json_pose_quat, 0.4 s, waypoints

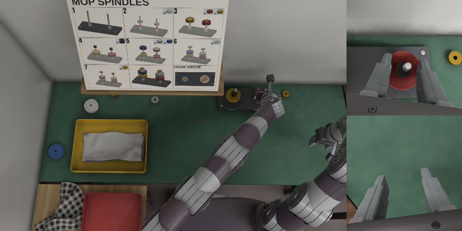R 319 -420 131, -1 0 -100, 26 96 0, 49. L 561 -263 80, 58 -16 -80, -27 -96 0, 38. Base. Camera 79 144 1287, 32 -2 -95, -8 -100 -1
{"right": {"position": [0.319, -0.420, 0.131], "rotation": [0.004, -0.133, -0.991, -0.001], "gripper": 0.049}, "left": {"position": [0.561, -0.263, 0.080], "rotation": [0.042, 0.939, -0.128, 0.317], "gripper": 0.038}, "base": [0.000, 0.000, 0.000]}

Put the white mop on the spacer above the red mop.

{"right": {"position": [0.318, -0.419, 0.131]}, "left": {"position": [0.520, -0.244, 0.085], "rotation": [0.041, 0.939, -0.127, 0.317]}}
